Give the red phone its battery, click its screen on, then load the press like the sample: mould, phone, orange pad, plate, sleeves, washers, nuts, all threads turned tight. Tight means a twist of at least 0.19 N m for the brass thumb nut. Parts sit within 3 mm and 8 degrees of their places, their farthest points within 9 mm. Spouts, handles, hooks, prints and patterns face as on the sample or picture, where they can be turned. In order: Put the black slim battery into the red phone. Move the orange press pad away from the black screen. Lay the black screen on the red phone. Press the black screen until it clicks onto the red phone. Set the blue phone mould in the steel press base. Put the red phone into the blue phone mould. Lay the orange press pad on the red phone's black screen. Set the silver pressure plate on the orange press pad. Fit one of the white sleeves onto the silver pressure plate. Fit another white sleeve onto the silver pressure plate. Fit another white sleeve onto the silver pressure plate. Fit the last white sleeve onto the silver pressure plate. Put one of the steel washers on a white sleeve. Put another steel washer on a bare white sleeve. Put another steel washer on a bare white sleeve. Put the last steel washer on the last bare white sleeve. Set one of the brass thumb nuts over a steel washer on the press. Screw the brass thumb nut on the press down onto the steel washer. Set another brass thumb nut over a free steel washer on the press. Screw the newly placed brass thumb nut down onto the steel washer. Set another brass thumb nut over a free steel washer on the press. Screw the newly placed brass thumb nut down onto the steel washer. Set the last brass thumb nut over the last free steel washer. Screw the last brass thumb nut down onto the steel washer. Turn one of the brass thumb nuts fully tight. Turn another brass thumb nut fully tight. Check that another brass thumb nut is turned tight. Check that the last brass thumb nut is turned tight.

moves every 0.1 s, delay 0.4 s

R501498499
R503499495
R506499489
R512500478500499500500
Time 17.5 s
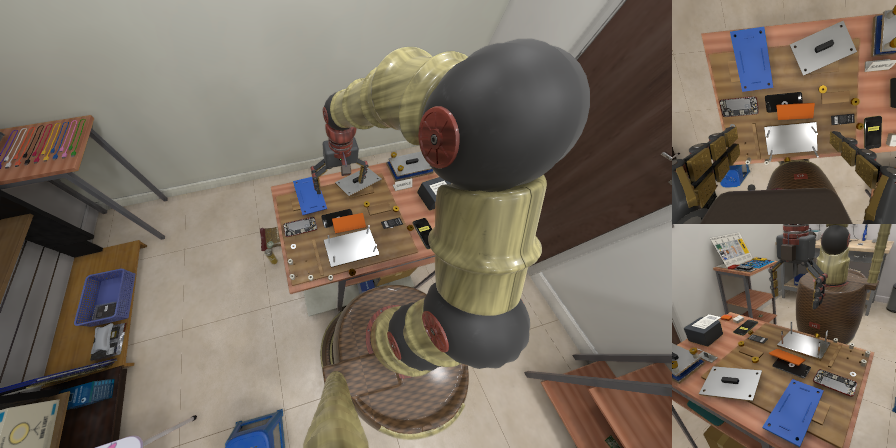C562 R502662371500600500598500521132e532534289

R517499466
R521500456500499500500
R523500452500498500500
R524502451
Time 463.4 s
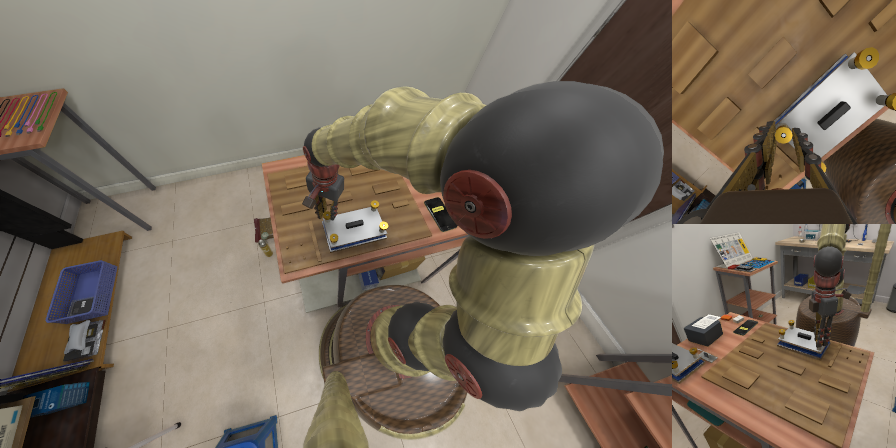C562 R492666347500600500586500448026e533533275

hold
R501498499500501500512
hold
hold
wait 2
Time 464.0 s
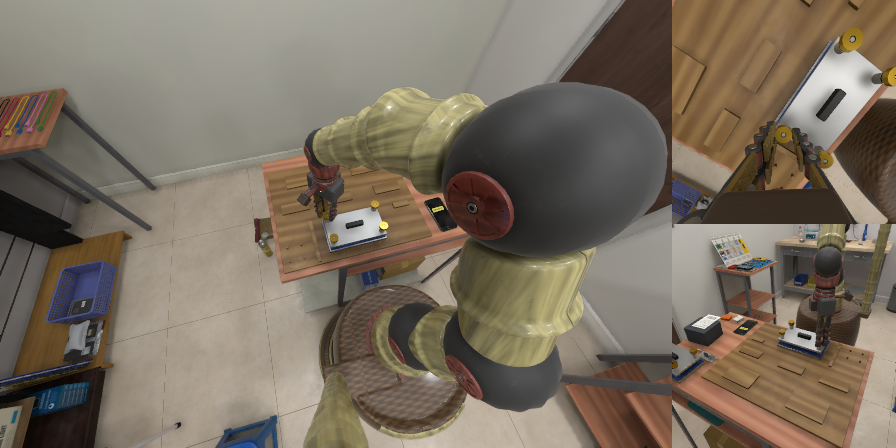C562 R492666347500600500579500438025e533533275

hold
hold
hold
R501499499500500500480
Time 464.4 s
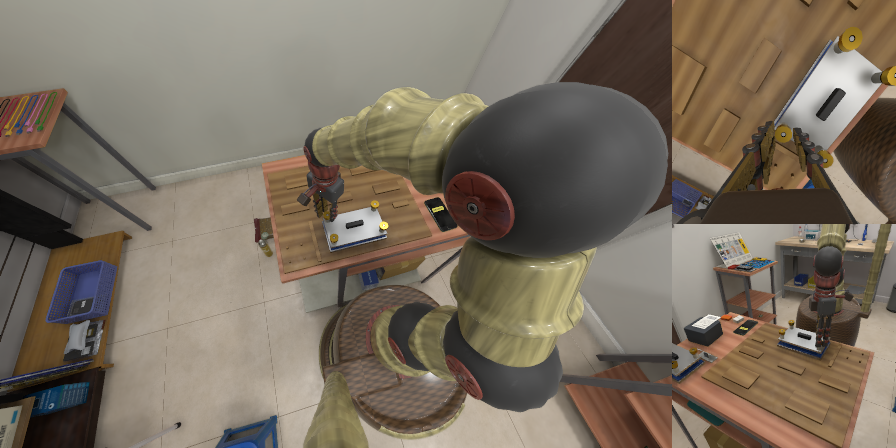C562 R492666347500600500578500438033e534533275

hold
hold
hold
hold
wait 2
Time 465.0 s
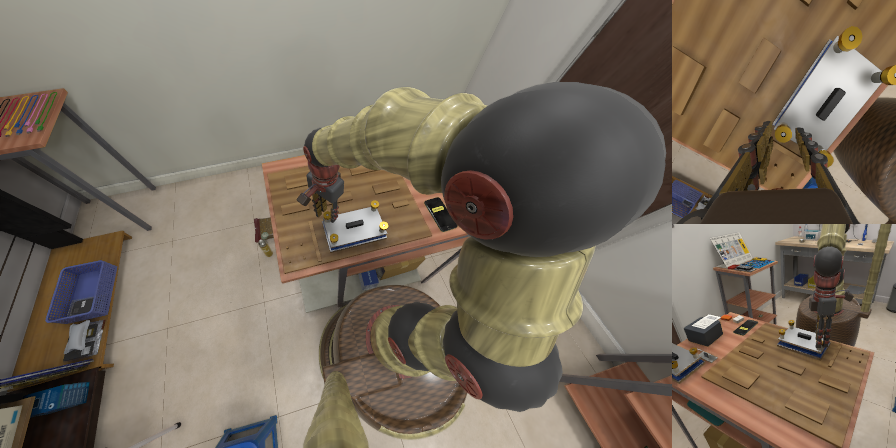C562 R492666347500600500578500438037e533533275

hold
hold
hold
R501498500500512500500
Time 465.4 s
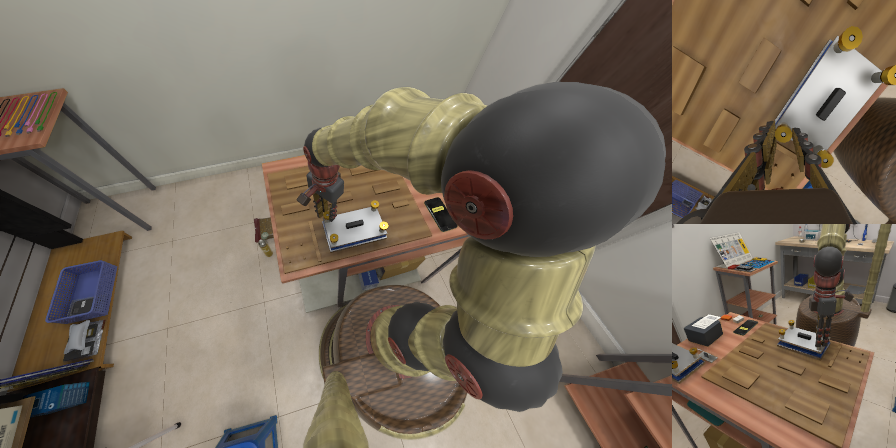C562 R492666347500600500578500438026e533533275

R501498500500532500500
R501498499500536500500
R502498499501522500500
hold
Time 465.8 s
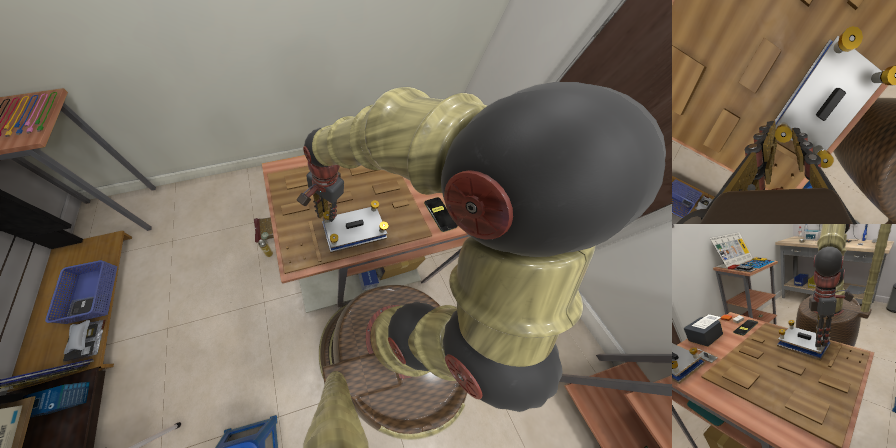C562 R492666347500600500578500437025e533533275

hold
hold
R502498499500502500512
hold
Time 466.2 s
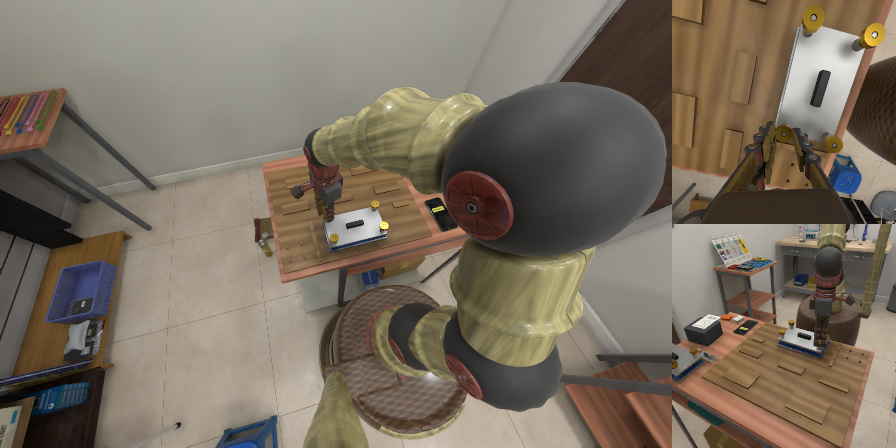C562 R492666347500600500551500414026e534533275

hold
hold
hold
hold
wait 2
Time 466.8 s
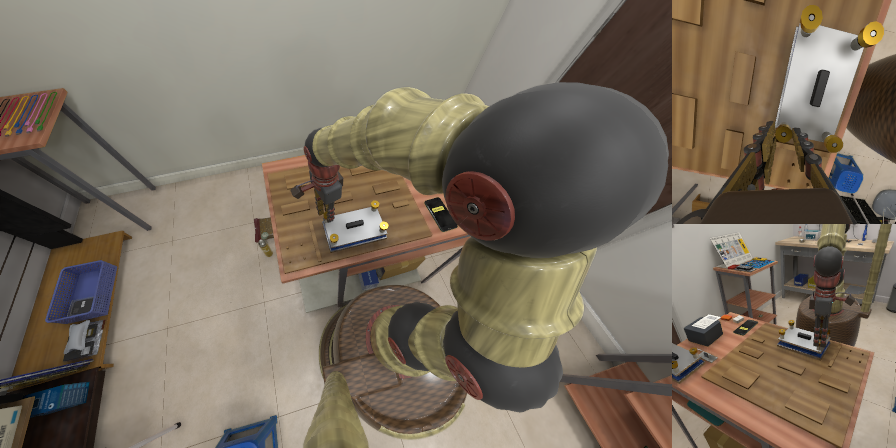C562 R492666347500600500550500414029e534533275

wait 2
R502493499
R502486499500500500540
R506475496500500500540
R511469491500500500540
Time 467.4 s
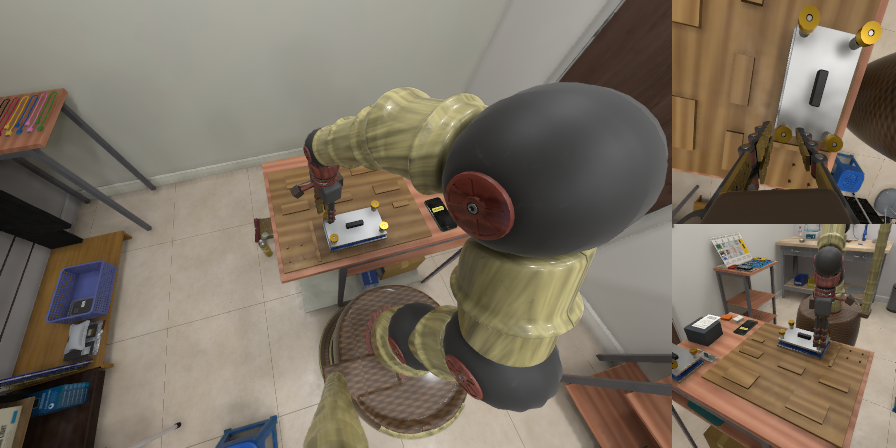C562 R492666347500600500549500413038e534533275

R522472482500500500540
R532479474500500500540
R539486469499500500537
R540489469
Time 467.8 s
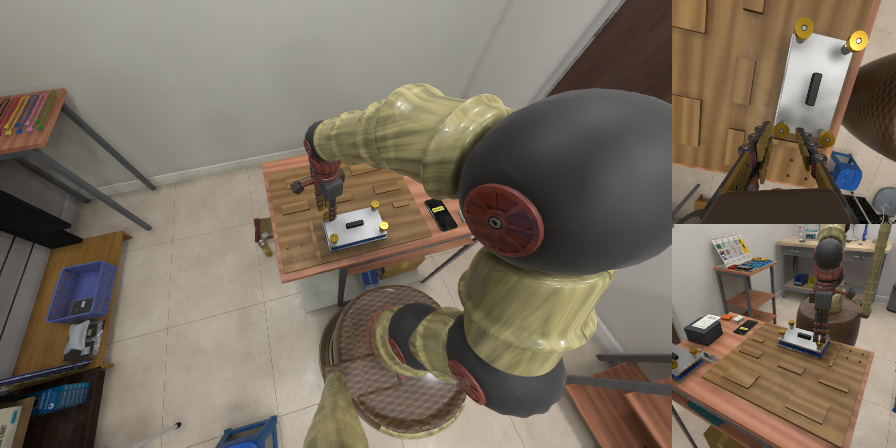C562 R494659346500600500549500413038e536532271

R538491470
R534492473
R526494480
R517496487
